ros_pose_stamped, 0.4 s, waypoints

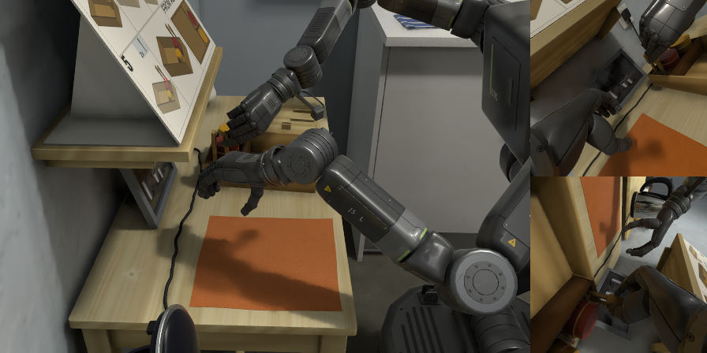R 659 -2 112, 82 -5 -57, 6 100 -1, 9, tips 15 29 125, 16 61 126, 7 45 62, -10 43 56, -22 42 51. L 637 186 89, 30 -17 -94, -81 47 -34, 55, tips 15 -12 124, 21 -82 125, 4 -82 125, -12 -83 122, -27 -85 109. Base. Camera 542 985 641, 3 -85 -53, -100 -4 0
right_pose: {position: {x: 0.6585, y: -0.0022, z: 0.1124}, orientation: {x: 0.022, y: 0.887, z: -0.018, w: 0.461}}
right_gripper: {position: 0.0089}
right_thumb: {thumb_x: 0.0151, thumb_y: 0.0293, thumb_z: 0.1247}
right_index: {index_x: 0.0156, index_y: 0.0609, index_z: 0.1258}
right_middle: {middle_x: 0.0069, middle_y: 0.0454, middle_z: 0.0625}
right_ring: {ring_x: -0.0100, ring_y: 0.0434, ring_z: 0.0555}
right_little: {little_x: -0.0219, little_y: 0.0418, little_z: 0.0506}
left_pose: {position: {x: 0.6367, y: 0.1858, z: 0.0888}, orientation: {x: -0.493, y: 0.852, z: -0.150, w: 0.088}}
left_gripper: {position: 0.0552}
left_thumb: {thumb_x: 0.0152, thumb_y: -0.0116, thumb_z: 0.1242}
left_index: {index_x: 0.0210, index_y: -0.0820, index_z: 0.1253}
left_middle: {middle_x: 0.0042, middle_y: -0.0816, middle_z: 0.1251}
left_ring: {ring_x: -0.0124, ring_y: -0.0825, ring_z: 0.1216}
left_little: {little_x: -0.0274, little_y: -0.0846, little_z: 0.1092}
base: {forward: 0.0000, left: 0.0000, turn_left: 0.000}

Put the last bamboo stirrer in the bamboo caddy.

right_pose: {position: {x: 0.6585, y: -0.0020, z: 0.1110}, orientation: {x: 0.022, y: 0.887, z: -0.018, w: 0.461}}
right_gripper: {position: 0.0177}
right_thumb: {thumb_x: 0.0151, thumb_y: 0.0237, thumb_z: 0.1247}
right_index: {index_x: 0.0147, index_y: 0.0688, index_z: 0.1259}
right_middle: {middle_x: 0.0069, middle_y: 0.0439, middle_z: 0.0655}
right_ring: {ring_x: -0.0100, ring_y: 0.0424, ring_z: 0.0570}
right_little: {little_x: -0.0213, little_y: 0.0413, little_z: 0.0511}
left_pose: {position: {x: 0.6367, y: 0.1852, z: 0.0890}, orientation: {x: -0.494, y: 0.852, z: -0.151, w: 0.089}}
left_thumb: {thumb_x: 0.0148, thumb_y: -0.0116, thumb_z: 0.1244}
left_index: {index_x: 0.0209, index_y: -0.0827, index_z: 0.1251}
left_middle: {middle_x: 0.0041, middle_y: -0.0816, middle_z: 0.1252}
left_ring: {ring_x: -0.0124, ring_y: -0.0821, ring_z: 0.1216}
base: {forward: 0.0000, left: -0.0003, turn_left: 0.000}
